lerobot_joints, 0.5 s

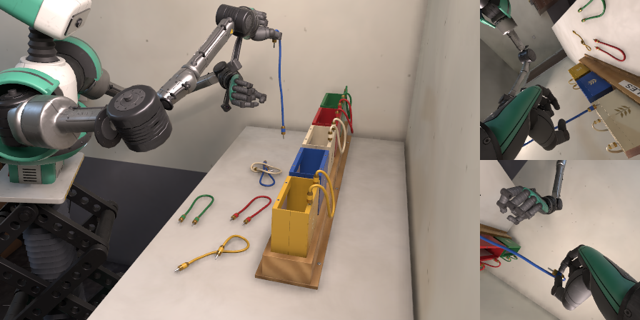R joints 103 34 -68 86 104 -39 -98, 629 29 437, 90 38 -21, -41 90 -11, 1, tips 20 35 106, 19 56 109, 6 45 62, -10 43 56, -22 42 51. L joints 49 37 -29 93 116 -54 -141, 599 63 245, 79 -61 -11, 61 79 -1, 11, tips 17 -29 107, 17 -65 108, 6 -43 75, -10 -40 66, -22 -39 59. Torso joints 247. Base. Camera 388 -1157 641, 11 90 -42, 99 -12 -1
{"right_j1.pos": 102.8, "right_j2.pos": 33.6, "right_j3.pos": -68.2, "right_j4.pos": 85.9, "right_j5.pos": 104.4, "right_j6.pos": -39.4, "right_j7.pos": -97.7, "right_grip.pos": 1, "right_thumb_x.pos": 19.6, "right_thumb_y.pos": 34.9, "right_thumb_z.pos": 106.0, "right_index_x.pos": 18.7, "right_index_y.pos": 56.2, "right_index_z.pos": 108.5, "right_middle_x.pos": 6.0, "right_middle_y.pos": 44.6, "right_middle_z.pos": 62.4, "right_ring_x.pos": -10.2, "right_ring_y.pos": 43.2, "right_ring_z.pos": 56.0, "right_little_x.pos": -21.9, "right_little_y.pos": 41.8, "right_little_z.pos": 50.8, "left_j1.pos": 49.4, "left_j2.pos": 36.7, "left_j3.pos": -28.9, "left_j4.pos": 93.2, "left_j5.pos": 115.6, "left_j6.pos": -54.4, "left_j7.pos": -141.4, "left_grip.pos": 11, "left_thumb_x.pos": 17.4, "left_thumb_y.pos": -28.8, "left_thumb_z.pos": 106.7, "left_index_x.pos": 17.4, "left_index_y.pos": -65.3, "left_index_z.pos": 107.7, "left_middle_x.pos": 6.5, "left_middle_y.pos": -43.4, "left_middle_z.pos": 74.5, "left_ring_x.pos": -9.7, "left_ring_y.pos": -40.3, "left_ring_z.pos": 65.7, "left_little_x.pos": -21.6, "left_little_y.pos": -39.2, "left_little_z.pos": 59.3, "t1.pos": 247.3, "forward.pos": 0.0, "left.pos": 0.0, "turn_left.pos": 0.0}

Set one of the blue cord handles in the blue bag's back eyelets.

{"right_j1.pos": 101.3, "right_j2.pos": 32.9, "right_j3.pos": -65.3, "right_j4.pos": 83.4, "right_j5.pos": 108.1, "right_j6.pos": -42.3, "right_j7.pos": -106.3, "right_grip.pos": 0, "right_thumb_x.pos": 19.7, "right_thumb_y.pos": 40.0, "right_thumb_z.pos": 103.1, "right_index_x.pos": 19.4, "right_index_y.pos": 52.0, "right_index_z.pos": 106.6, "right_middle_x.pos": 6.0, "right_middle_y.pos": 44.6, "right_middle_z.pos": 63.3, "right_ring_x.pos": -10.3, "right_ring_y.pos": 43.4, "right_ring_z.pos": 55.8, "right_little_x.pos": -21.5, "right_little_y.pos": 41.8, "right_little_z.pos": 50.7, "left_j1.pos": 52.0, "left_j2.pos": 32.8, "left_j3.pos": -30.4, "left_j4.pos": 88.1, "left_j5.pos": 115.4, "left_j6.pos": -56.7, "left_j7.pos": -143.7, "left_grip.pos": 11, "left_thumb_x.pos": 17.6, "left_thumb_y.pos": -27.8, "left_thumb_z.pos": 107.3, "left_index_x.pos": 17.3, "left_index_y.pos": -65.0, "left_index_z.pos": 107.6, "left_middle_x.pos": 6.5, "left_middle_y.pos": -43.5, "left_middle_z.pos": 74.7, "left_ring_x.pos": -9.8, "left_ring_y.pos": -40.2, "left_ring_z.pos": 65.7, "left_little_x.pos": -21.4, "left_little_y.pos": -39.2, "left_little_z.pos": 59.3, "t1.pos": 247.4, "forward.pos": 0.0, "left.pos": -0.1, "turn_left.pos": 0.0}
